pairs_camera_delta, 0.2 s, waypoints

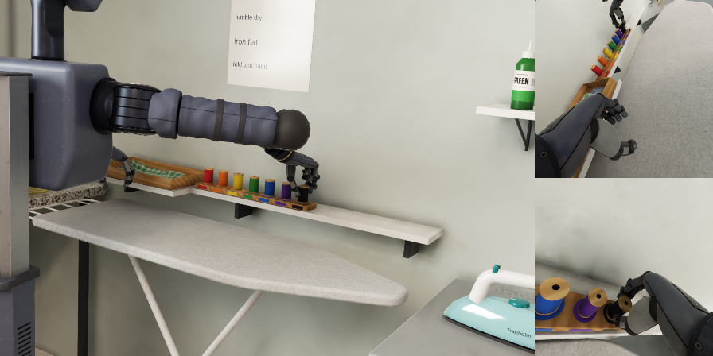R 105 35 1841, 14 94 32, 81 -29 51, 25, tips 14 24 124, 24 65 125, 6 64 126, -10 43 56, -22 42 51. L -466 18 1951, 2 98 21, -99 4 -12, 45, tips 15 -17 124, 21 -77 125, 4 -76 126, -13 -78 122, -28 -79 109. Base. Camera 1403, 7 -98 -19

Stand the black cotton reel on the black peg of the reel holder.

R: position x=+0 y=-1 z=+0 rotation rx=-0.3 ry=-0.1 rz=+0.4 grip=+4 thumb thumb_x=+0 thumb_y=-2 thumb_z=+0 index index_x=+0 index_y=+3 index_z=+0 middle middle_x=+0 middle_y=+3 middle_z=+0 ring ring_x=+0 ring_y=+0 ring_z=+0 little little_x=+1 little_y=+0 little_z=+0 | L: position x=+0 y=+0 z=+0 rotation rx=+0.0 ry=-0.4 rz=+0.0 grip=+1 thumb thumb_x=+0 thumb_y=+0 thumb_z=+0 index index_x=+0 index_y=+0 index_z=+0 middle middle_x=+0 middle_y=+0 middle_z=+0 ring ring_x=+0 ring_y=+0 ring_z=+0 little little_x=+0 little_y=+0 little_z=+0 | base forward=+0 left=+0 turn_left=+0.0
